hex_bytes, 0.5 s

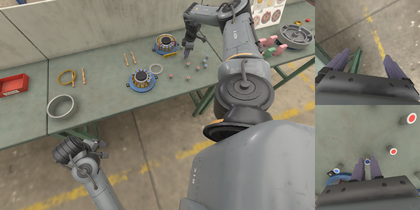R 202 688 731, 0 100 0, -2 0 -100, 19. L -280 651 58, 0 100 0, -29 0 -96, 94. Base. Head -73 64. Camera 736, 0 90 44, 100 0 0

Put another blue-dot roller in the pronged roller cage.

63D8FA44A800800800E84800800800800800800000800800800800800
